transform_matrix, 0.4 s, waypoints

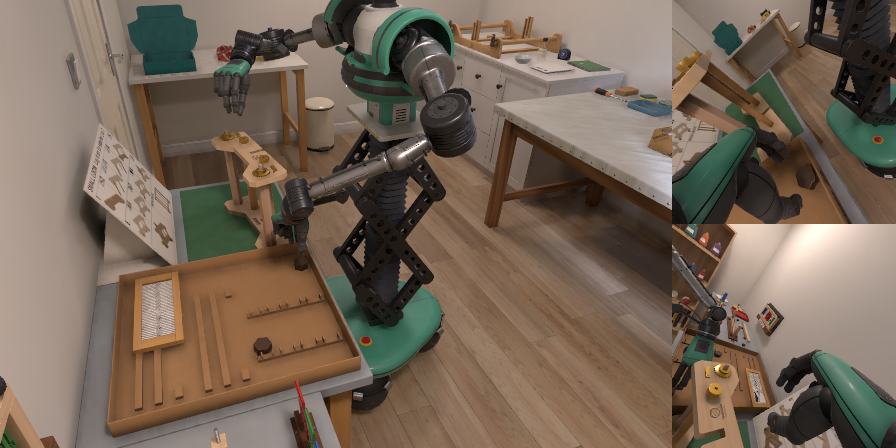R 437 63 349, 21 40 -89, 45 77 45, 34, tips 15 22 124, 24 71 125, 7 71 126, -10 41 66, -22 39 60. L 355 323 78, -1 0 -100, -1 100 0, 48, tips 15 -15 124, 23 -79 125, 6 -79 125, -10 -40 66, -21 -39 59. Base. Camera 565 1252 750, -27 -80 -54, -95 32 0
right matrix: -0.868 0.451 0.206 0.437 0.495 0.770 0.402 0.063 0.023 0.451 -0.892 0.349; gripper: 0.034; thumb: 0.015 0.022 0.124; index: 0.024 0.071 0.125; middle: 0.007 0.071 0.126; ring: -0.010 0.041 0.066; little: -0.022 0.039 0.060
left matrix: -1.000 -0.011 -0.006 0.355 -0.011 1.000 0.000 0.323 0.006 0.001 -1.000 0.078; gripper: 0.048; thumb: 0.015 -0.015 0.124; index: 0.023 -0.079 0.125; middle: 0.006 -0.079 0.125; ring: -0.010 -0.040 0.066; little: -0.021 -0.039 0.059
base: 0.000 0.000 0.000

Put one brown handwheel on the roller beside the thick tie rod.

right matrix: -0.868 0.451 0.205 0.437 0.495 0.770 0.402 0.062 0.023 0.451 -0.892 0.349; middle: 0.006 0.071 0.125; little: -0.021 0.039 0.060
left matrix: -1.000 -0.002 -0.006 0.352 -0.002 1.000 0.001 0.318 0.006 0.001 -1.000 0.062; gripper: 0.046; thumb: 0.015 -0.017 0.124; index: 0.024 -0.078 0.125; middle: 0.006 -0.077 0.125; little: -0.021 -0.040 0.060
